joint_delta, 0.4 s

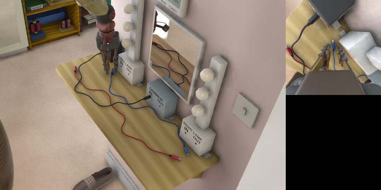R joints 2 48 27 63 -8 38 -30, 758 -51 956, 7 -9 -99, 56 -82 12, 22. Torso joints 412. Base. Camera -221 -862 1990, 61 40 -68, 60 -80 8

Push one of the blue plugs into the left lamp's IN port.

R501517501489498491501500 B500500500
